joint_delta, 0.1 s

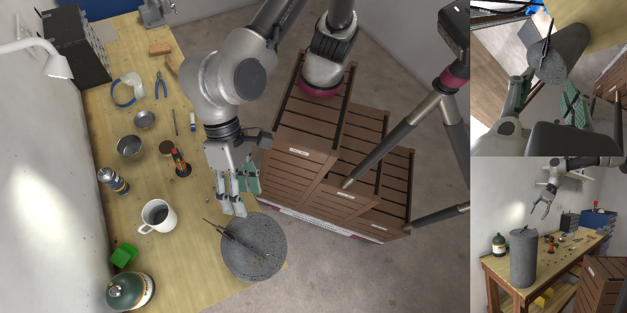R joints -77 25 79 34 59 66, 355 578 1121, -39 43 -81, -14 -90 -40, 60. Camera 300 731 1611, 18 -43 -89, -93 -36 -2

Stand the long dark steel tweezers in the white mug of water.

R500533463480493508500
